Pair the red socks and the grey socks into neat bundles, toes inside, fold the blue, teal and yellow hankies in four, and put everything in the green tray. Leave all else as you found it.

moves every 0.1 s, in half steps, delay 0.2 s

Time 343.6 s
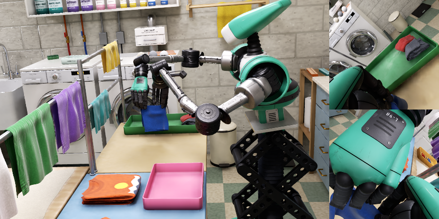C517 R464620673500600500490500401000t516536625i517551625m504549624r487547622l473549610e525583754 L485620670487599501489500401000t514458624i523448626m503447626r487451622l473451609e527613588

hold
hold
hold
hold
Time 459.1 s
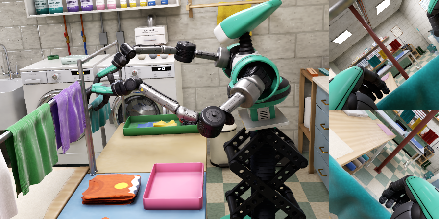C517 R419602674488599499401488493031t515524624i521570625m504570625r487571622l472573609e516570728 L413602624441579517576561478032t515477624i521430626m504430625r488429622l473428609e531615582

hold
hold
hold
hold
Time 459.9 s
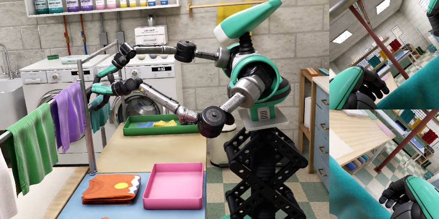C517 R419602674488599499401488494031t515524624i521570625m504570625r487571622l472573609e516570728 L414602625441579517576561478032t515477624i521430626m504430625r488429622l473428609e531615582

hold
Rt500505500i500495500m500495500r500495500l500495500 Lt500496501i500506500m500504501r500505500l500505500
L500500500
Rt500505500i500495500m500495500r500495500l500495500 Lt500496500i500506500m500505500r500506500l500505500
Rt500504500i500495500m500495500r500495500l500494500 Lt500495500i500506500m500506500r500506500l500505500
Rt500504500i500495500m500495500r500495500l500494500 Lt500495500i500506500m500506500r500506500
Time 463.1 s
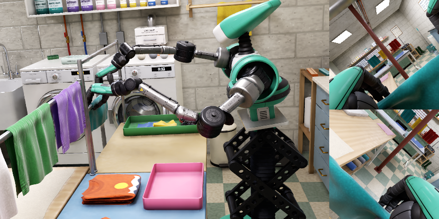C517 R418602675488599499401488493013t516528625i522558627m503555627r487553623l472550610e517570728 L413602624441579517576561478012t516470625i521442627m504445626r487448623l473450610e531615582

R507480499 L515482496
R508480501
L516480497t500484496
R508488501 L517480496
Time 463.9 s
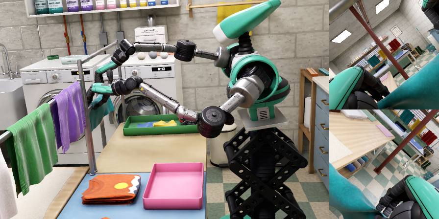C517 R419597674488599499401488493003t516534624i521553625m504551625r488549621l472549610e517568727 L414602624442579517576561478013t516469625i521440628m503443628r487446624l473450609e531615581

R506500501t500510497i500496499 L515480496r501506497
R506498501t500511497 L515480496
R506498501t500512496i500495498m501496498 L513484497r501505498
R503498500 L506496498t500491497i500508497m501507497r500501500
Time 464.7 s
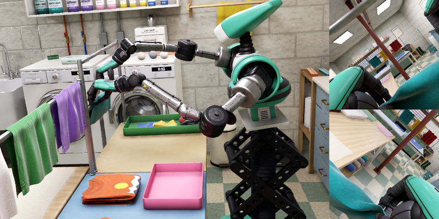C517 R420596674488599499401488493000t516537624i521552625m504551625r488550621l472549610e517568727 L417598624441579517576561478000t516463624i521448625m504449626r488451621l473451609e532614580

hold
hold
L500498500
hold
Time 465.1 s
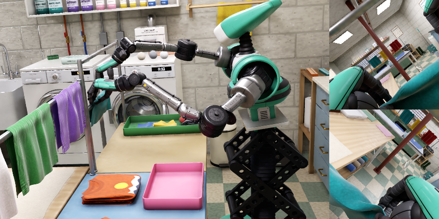C517 R420596674488599499401488494000t516537624i521552625m504551625r488550621l472549610e517568726 L417598624441579517576561478000t516464624i521448626m504450626r488451621l473451609e532614580

hold
hold
hold
hold
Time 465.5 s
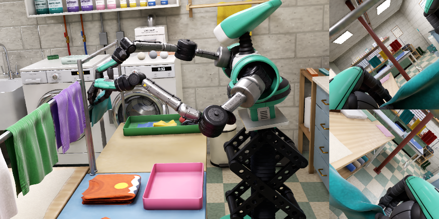C517 R420596674488599499401488494000t516537624i521552625m504551625r488550621l472549610e517568726 L417597623441579517576561478000t516464624i521448626m504450626r488451621l473451609e532614580

hold
hold
hold
hold
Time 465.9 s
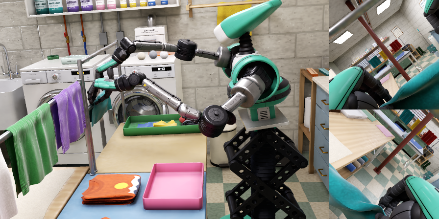C517 R420596674488599499401488493000t516537624i521552625m504551625r488550621l472549610e517568726 L417597623441579517576561478000t516464624i521448626m504450626r488451621l473451609e532614580

hold
hold
hold
R507492502499500506500t500511496i499494498 L506490501500500497500t500495499
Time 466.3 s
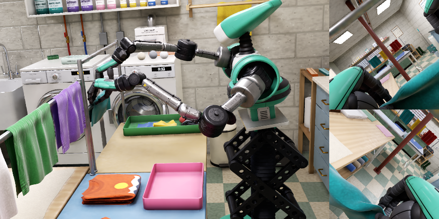C517 R420596674488599499401488493000t516537624i521552625m504551625r488550621l472549610e517568726 L417597623441579517576561478000t516464624i521448626m504450626r488451621l473451609e532614580

R515486503499498511500t500512496m500496498 L513482500499498496500t500494499
R522482505498498514500 L518474501499498496500
R527484504498498517500 L520474502498498494500i500505499m501503499
R528482503498498517500 L522472502498498494500t500494498
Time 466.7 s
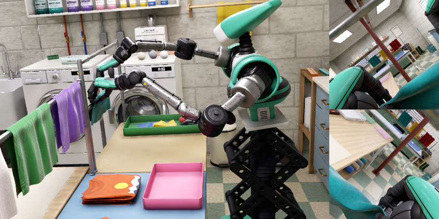C517 R421594675483598499402483493000t516537624i521553625m504551625r488550621l472549610e517565734 L419595623442580516577560478000t516463624i521448626m504450626r488451621l473451609e532612579

R529484505498498517500 L525474503497500493500
R534482504498498514500 L530476502497500490500t499493498m500504498
R539482504498500514500e518474545 L534476504497500490500i499505498
R546480506498500517500 L539476507496500488500
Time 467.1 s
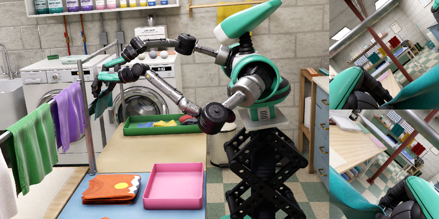C517 R426590675470595497405470492000t516538624i521553625m504551625r488550621l472549610e519561746 L423590624446583514580556478000t516464624i522449626m504450626r488451621l473451609e532609578

R550480508498500517500 L545476508496500488500
R550484508498500514500 L545482508497500487500t500492498
R547486508500500510500 L540488509497500490500
R542494507499500506500 L537498508498500494500t500491497i499507497
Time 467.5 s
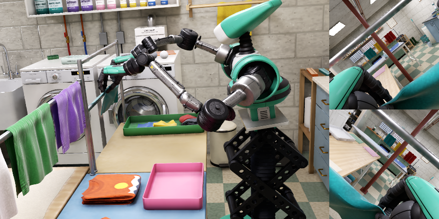C517 R435586677459591496409458493000t516538624i521553625m504551625r488550621l472549610e523557755 L432586625453587512584549477000t516463624i521448626m504450626r488451621l473451609e532606577

R537504508e513490523 L536512510499500496500t499493498i500506498
R536520510 L533528509
R536536510 L530540509
R532548508502500496500 L527550509
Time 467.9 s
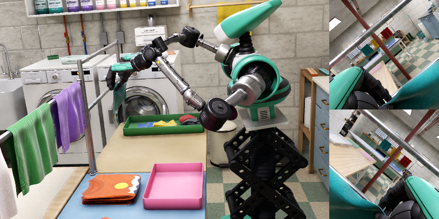C517 R445586679455589496411454493000t516538624i521553625m504551625r488550621l472549610e526555761 L441588627457589511586545477000t516463624i522448626m504450626r488451621l473451609e535607574

R526556510 L523554510
R520558509e498514514 L518556509500500497500
R513558510e497516512 L512554508
R508552509e495516507 L505550509
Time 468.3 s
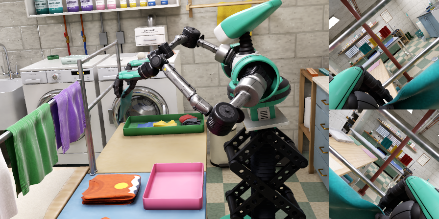C517 R450597681456590496411456492000t516538624i521553625m504551625r488550621l472549610e525558764 L445599629457590511587544477000t516463624i522448626m504450626r488451621l473451609e542611570

R505550509500500497500e494518505 L502548509
R501546507t501512496e494518505 L499546508
R499548508e494520505 L498546507
R496546508e494520505 L498544507
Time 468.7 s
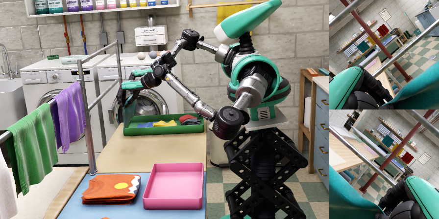C517 R451606682457590496410456492000t516538624i521553625m504551625r488550621l472549610e524562766 L446608631458590511587544477000t516463624i522448626m504450626r488451621l473451609e545614569

R496546508e493522503 L496544508
R495542507e493520501 L495540507
R495542507i500493497e494518502 L494540505
R492540506 L491538505
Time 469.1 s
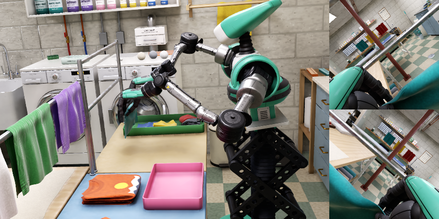C517 R450616684457590496410457492000t516538624i521553625m504551625r488550621l472549610e523566766 L445617632458590511587544477000t516463624i522448626m504450626r488451621l473451609e547617570

R489534506 L488534504
R490536503 L489538506
R488532504 L488532504
R488530504 L488528504
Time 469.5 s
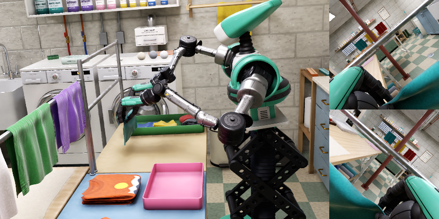C517 R448624685457590496410457492000t516538624i522553625m504551625r488550621l472549610e521570766 L443625633458590511587544476000t516463624i522448626m504450626r488451621l473451609e547620571

R490526503 L488524502
R493514501 L494514502
hold
L500498500
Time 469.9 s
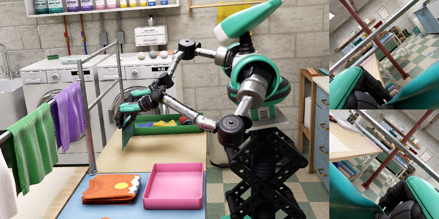C517 R446630685457590496410457492000t516538624i522553625m504551625r488550621l472549610e520573765 L441631634458590511587543476000t516463624i522448626m504450626r488451621l473451609e547622572

R503500500
Re500494497
hold
hold
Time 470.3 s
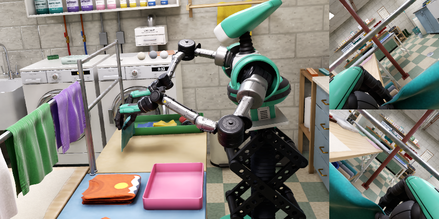C517 R446631685457590496410457492000t516538624i522553625m504551625r488550621l472549610e520573765 L441631634458590511587544476000t516463624i522448626m504450626r488451621l473451609e547622573

L500498500
hold
hold
hold
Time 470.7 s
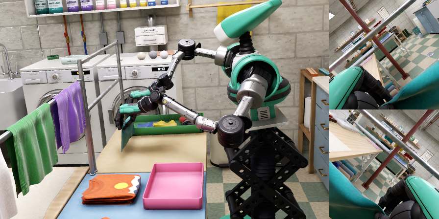C517 R446631685457590496410457492000t516538624i522553625m504551625r488550621l472549610e520573765 L441631634458590511587544477000t516463624i522448626m504450626r488451621l473451609e547622573

R500508500 L500508500
R502516499 L502516499
R504524499498500501500 L503524497501500502500
R504526499500500503500 L506526498
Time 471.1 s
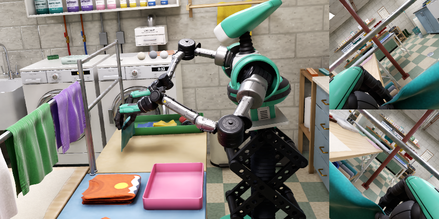C517 R446632685457590496410457492000t516538624i522553625m504551625r488550621l472549610e520573765 L441632634458590511587544476000t516463624i522448626m504450626r488451621l473451609e547623573

R507528499 L507528499
R509526498500500503500 L509528498500500503500
R513526497e496510495 L510526497
R516526497500500503500 L515526496500500503500
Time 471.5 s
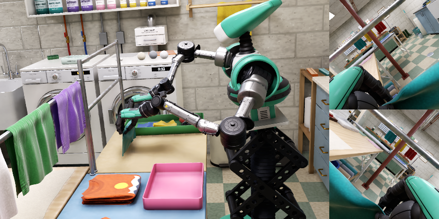C517 R447637685456590496411455492000t516538624i522553625m504551625r488550621l472549610e519577765 L442637634457590512586545477000t516463624i522448626m504450626r488451621l473451609e550624572

R522526495500500503500 L523524497503500503500e524498486
R527524496500500503500 L529524495501500504500
R535522495499500506500 L535524495501500504500
R537522496499500506500 L537524496501500504500
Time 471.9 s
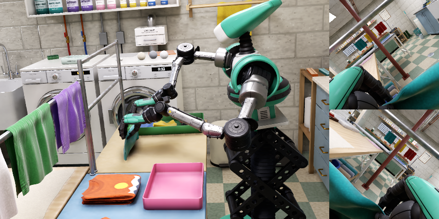C517 R450643684454589496412454493000t516538624i522553625m504551625r488550621l472549610e519580764 L445643633455588512585547477000t516463624i522448626m504450626r488451621l473451609e555624569

R537526496499500506500e496514495 L537522496502500506500
R536524497499500506500e497512493 L535524495502500506500
R536524497499500506500 L535526495502500506500
R534524498499500506500 L533524494501500504500
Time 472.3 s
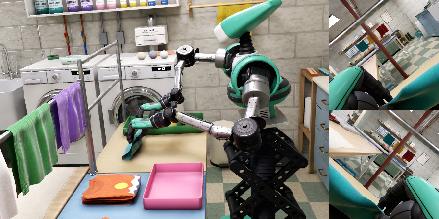C517 R458648683450586495414450493000t516538624i522553625m504551625r488550621l472549610e518583764 L453648632451586513583550477000t516463624i522448626m504450626r488451621l473451609e563625566

R536526497499500506500 L535526495501500504500
R535524495499500506500 L533524497502500506500
R533522497501500504500e494516487 L533522497502500506500
R533522497501500504500e494512487 L533520497501500504500
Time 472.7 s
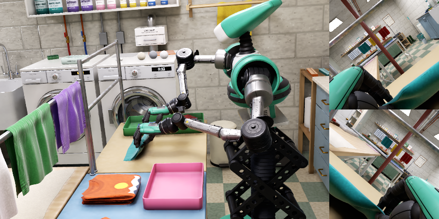C517 R465652683446584495416446493000t516538624i522553625m504551625r488550621l472549610e518587763 L460653631448584514581554478000t516463624i522448626m504450626r488451621l473451609e572625565

R533518497499500506500 L532518495501500504500
R533516497499500506500 L532516495501500504500
R532514498501500504500 L532516498501498504500
R530512496 L529512497
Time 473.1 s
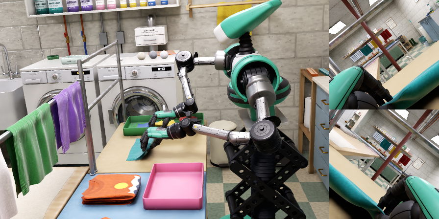C517 R472657682443582495418442493000t516538624i522553625m504551625r488550621l472549610e517590761 L467657630445582515579557478000t516463624i522448626m504450626r488451621l473451609e580627564

R527510499500502503500 L529510497500500503500
R526508497500500503500e497508490 L526510497500500503500e531498501
R523506497500500503500e497504490 L523508497
R519504498 L519504498501500502500
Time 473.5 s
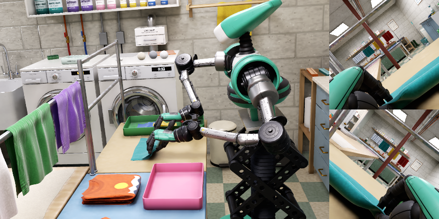C517 R477659682441581495420441494000t516538624i522553625m504551625r488550621l472549610e516593759 L472659630443581515578559479000t516463624i522448626m504450626r488451621l473451609e587628565

R513504500 L512502498
hold
R500500500 L500500500
hold
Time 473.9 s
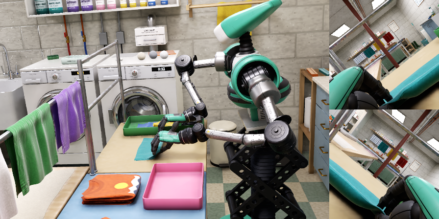C517 R481660681440580495420440494000t516538624i522553625m504551625r488550621l472549610e516594758 L475660629442580516577560479000t516463624i522448626m504450626r488451621l473451609e590628566

hold
hold
L501500502
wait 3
Rt500509497i499496499m500498499r500502500l500502500 Lt499495499i499503499m500501499r500498500l499498500
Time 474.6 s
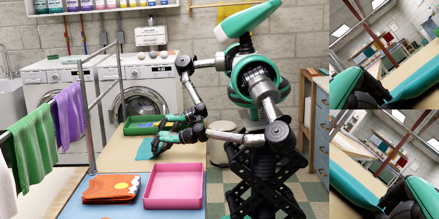C517 R481660681441580495420440493000t516538624i522553625m504551625r488550621l472549610e516594758 L476660630442580516577560479000t516463624i522448626m504450626r488451621l473451609e590628566

R500500500t499498500i499507501m500509501r499510501l498510501 L500500500t499505500i499492501m500490501r499487501l498491501
R500502500t499485501i500518501m500520501r499521501l499522501 L500502500t499515500i499481500m500481500r499477501l498478501
Rt499479501i500520500m500517500r500517500l500522500 Lt499519500i500478499m500477500r500477500l500476500
Ri500515500m500515500r501510500 Li500484499m500484499
Rr500508500l502508499 Ll501491499
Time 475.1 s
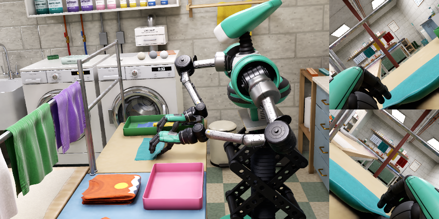C517 R481660681440580495420440494026t515527624i521569626m504567626r487568622l471569611e516594758 L476661630442580516577560479029t515476625i521432626m504432626r487430622l471431610e590628566

Rt500490501m500505500l501505499 Lr500498500l501496499
Rt500490501 Lt500503500
Rt500489501
Rt500488501
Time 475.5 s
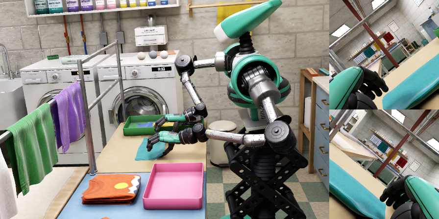C517 R480660681440580495420440494037t515523624i521575626m504575626r487576622l472578609e516594758 L475661630442580516577560479041t515481624i521425626m504424625r487424622l473422609e590628566

Rt500487501 Lt500503501
hold
Rt499486501 Lt500504501
R506508501t499486501 L503504500t500504500
R508508501t499485501 L506504498
R514508502t499484501 L510504497t500505500
R517506502 L513500497t500507500
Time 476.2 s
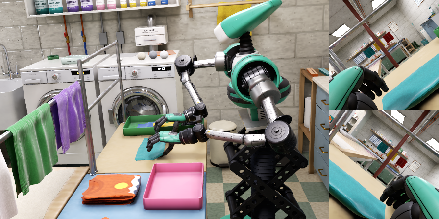C517 R481660681440580495420440494038t515522624i521575626m504576626r487576622l472578609e516594758 L476661629442580516577560479040t515479624i521425626m504424625r487424622l473422609e591628566

R521504504t499483501 L517496496
R524498504t499483501 L521490494t500507501
R528492503t499483500e499496496 L525486493
R521484501502496496500 L518480493499504498500
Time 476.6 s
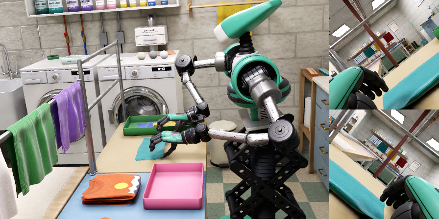C517 R485659681440580494420440494042t515518625i521575626m504576626r487576622l472578609e516595759 L480660629442580516577560479045t515484624i521425626m504424625r487424622l473422609e594627565

R509474498502490490500 L507474497497510493500t500497500
R494462499502484486500t500497500 L496470498494518487500t500496500
R490456500503480482500t501510500 L492466499493522482500
R490456500504476479500t501513500e526438551 L491466502492526481500
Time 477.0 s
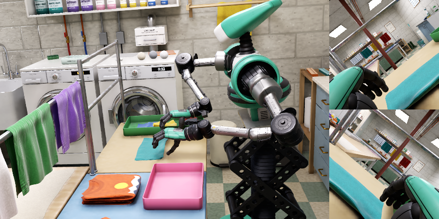C517 R487654681445583492417445488056t514504624i521575626m504576626r487576622l472578609e517589763 L482655628447583518578556473045t515484625i521425626m504424625r487424622l473422609e591615559

R490458500503474482500e529438549 L494470505491526482500
R488462502502474483500t500505500 L495472507492528486500
R485466504503474485500 L495472507493528488500
R483468504504472486500 L494472505491528489500
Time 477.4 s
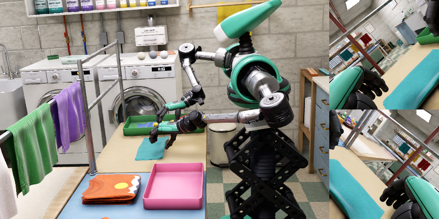C517 R485646681459590487415457471044t515517624i521575626m504576626r487576622l472578609e523577773 L481649628461590521578544455044t515483625i521425626m504424625r487424622l473422609e582597554

R479470506506470485500 L494474505488530489500
R476470509506468485500 L495476507487532490500
R474472513506466488500e532450518 L496478511488534492500
R474476513507468489500 L498482510487532493500
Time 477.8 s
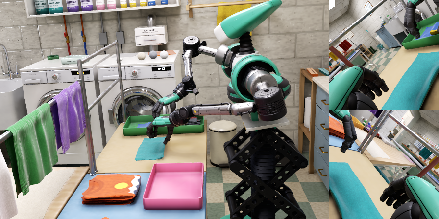C517 R481640682472595484419467452043t515518625i521575626m504576626r487576622l472578609e530569780 L480644629473594521569534437044t515483625i521425626m504424625r487424622l473422609e576592554

R474482513505472491500 L496484508488530497500
R478486510504474492500e512468493 L498488507489526499500e470478504
R483492508502482496500 L499494506493518498500e477480503
hold
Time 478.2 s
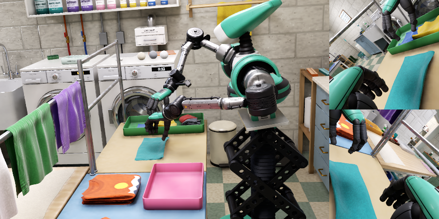C517 R477636685482597483429475434043t515518625i521575626m504576626r487576622l472578609e534559779 L479641631480596517555526421044t515483625i521425626m504424625r487424622l473422609e569588555

hold
R502498499
hold
L500498500
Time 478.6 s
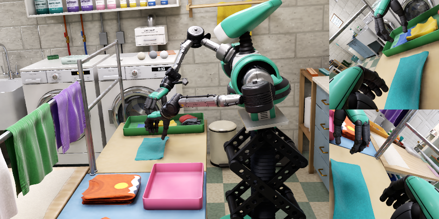C517 R476636685483597483431476432043t515518625i521575626m504576626r487576622l472578609e534558779 L479641631481597517553524418044t515483625i521425626m504424625r487424622l473422609e567587556

hold
hold
hold
L500500497
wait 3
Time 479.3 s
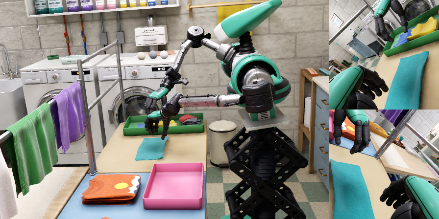C517 R476636685483597483431476432043t515518625i521575626m504576626r487576622l472578609e534558779 L479641631481597517553524419044t515483625i521425626m504424625r487424622l473422609e568587556

R489504496502492499500t500497500i500503500m500503500r500503500l500503500e493494485 L502500506497506500500t500502500i500497500m500497500r500497500l500497500
R477506490505484496500e488478466 L505500509494512502500
R470508485505480496500e486460444 L503502510493516501500r500497500
R468504482504482499500e479500468 L503504510493516501500
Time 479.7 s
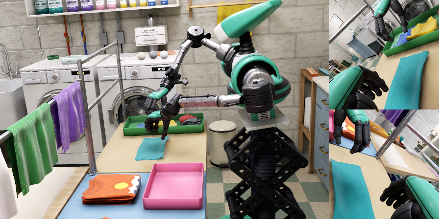C517 R474637684485598484435478428047t515516624i521577626m504578626r487578622l472580609e533557776 L480641632482597515549523416047t515484625i521422626m504422625r487422622l473419609e566586556

R467506481506482501500e471558505 L503508513493518501500e476478509
R467514481507476497500e463592514 L505510519493520501500
R464518478506472495500e461588496 L504510525491522502500
R465522472506470495500e461578477 L506518526490524500500e461476516
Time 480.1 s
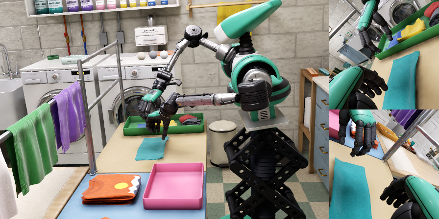C517 R467639680490599486445483418048t515515624i521578626m504579626r487579622l472581609e527564773 L480642635483598513538518409048t515485625i521422626m504421625r487421622l473419609e562583557

R467524465507470497500 L503518526490526500500e453470522
R472526461509472498500 L504520527490526500500e455470523
R479530461509474498500 L504524530490524503500e456482522
R484528461509474498500 L503524533490524503500e456486525
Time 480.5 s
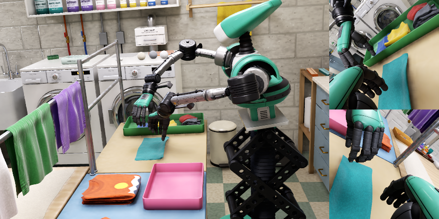C517 R462643675496599490461489409048t515515624i521578626m504579626r487579622l472581609e520579766 L481646639484598509523512403048t515485625i521422626m504421625r487421622l473419609e553577561

R490526462507476499500 L503522533491524502500e456480528
R497536461506480498500 L505528532493522501500e455484531
R497530461504484499500 L499524531494520502500e460488530
R500532464506486501500 L499528531494518502500e461496528
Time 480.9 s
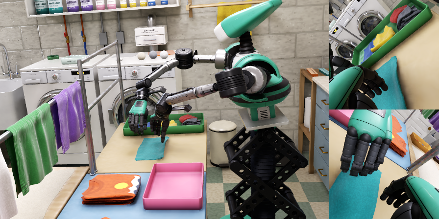C517 R459650666500600495479495402048t515515624i521578626m504579626r487579622l472581609e515586754 L482651647484599504504505400048t515485625i521422626m504421625r487421622l473419609e544574567

R499530467506486501500 L499528531494516502500e461498531
R499524470504490502500 L500524528497514503500e467492529
R504524476503492500500 L501520520497510503500e473492527
L499510511e485490517
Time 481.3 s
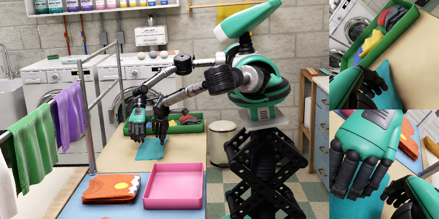C517 R459657659500600499489499401048t515515624i521578626m504579626r487579622l472581609e513591744 L481657653483599502492501400048t515485625i521422626m504421625r487421622l473419609e536573573

R500504497 L501502504e493498508
hold
hold
hold
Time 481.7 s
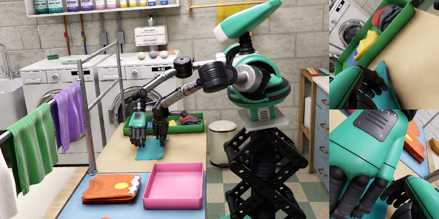C517 R459658658500600500490500400048t515515624i521578626m504579626r487579622l472581609e513593742 L481659654483598502490500400048t515485625i521422626m504421625r487421622l473419609e534572575

L499488493502498499500
L502476486503496497500
L502464480504494499500
R502498499 L502460478504494499500
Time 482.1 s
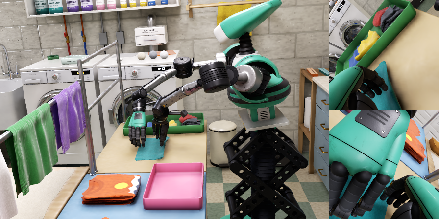C517 R459658658500600500490500400048t515515624i521578626m504579626r487579622l472581609e513593742 L481656653483599502491501400048t515485625i521422626m504421625r487421622l473419609e536572574

L501458476506494498500
L502458478506494498500
L504464479506494498500
L502470483
